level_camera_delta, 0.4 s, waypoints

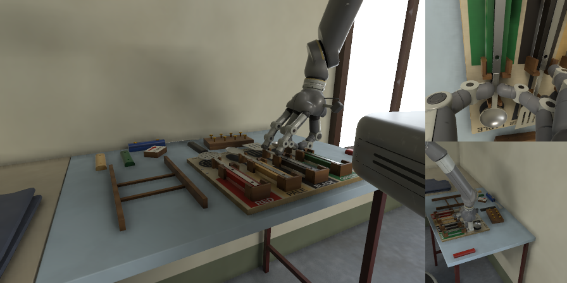R 248 211 686, -22 97 -9, -87 -24 -42, 2, tips 0 -15 158, 30 94 176, 0 11 161, -30 94 176. Camera 248, -1 26 97, 100 2 0

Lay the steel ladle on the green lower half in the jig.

R502502501500500500499t500499499i500500500m500501501r500500500
